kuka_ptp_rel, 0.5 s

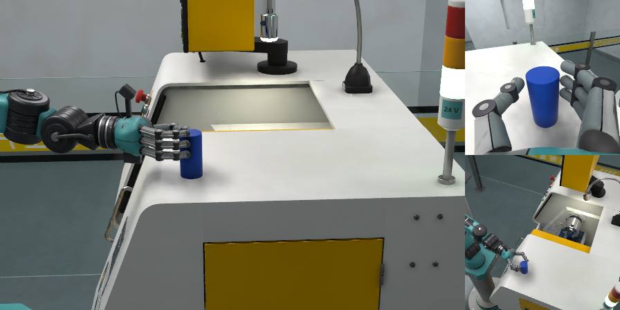R joints 14 -9 113 1 -14 90, 510 -125 1421, 97 -25 -1, -25 -97 0, 43, tips 0 -30 122, 19 28 123, 0 28 123, -19 28 123. Camera 529 -1418 1871, 5 94 -35, 100 -5 -1

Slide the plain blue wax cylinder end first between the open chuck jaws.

GRIP(19.8)
SET_thumb({thumb_x 0.0, thumb_y 21.1, thumb_z -9.1})
SET_index({index_x 0.0, index_y -10.3, index_z -3.2})
SET_middle({middle_x 0.0, middle_y -10.5, middle_z -3.8})
SET_ring({ring_x 0.0, ring_y -10.6, ring_z -3.8})
